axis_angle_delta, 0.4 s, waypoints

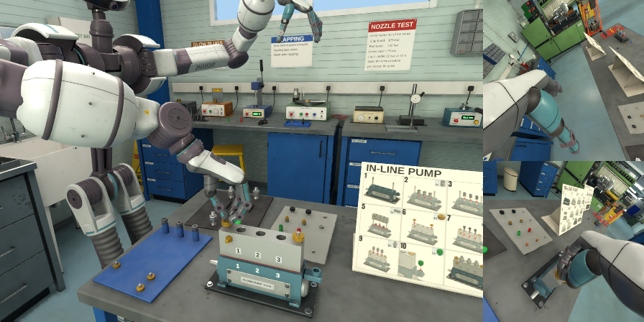R 599 -251 197, 0 -2 -100, 94 34 -1, 0, tips 23 54 149, 33 69 153, 9 73 154. L 638 369 632, -1 0 -100, -96 -27 1, 119, tips 21 14 152, 30 -130 154, 6 -130 154. Base. Camera 873 -817 540, -36 88 -32, 93 37 -3

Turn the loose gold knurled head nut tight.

right position: -0.2 0.2 0.1; rotation: 0.04 0.00 1.00 24.0; thumb: 0.0 0.3 -0.1; index: -0.1 -0.4 -0.1; middle: 0.0 -0.8 -0.3
left position: -0.1 0.1 0.0
base: 0.0 0.0 0.0
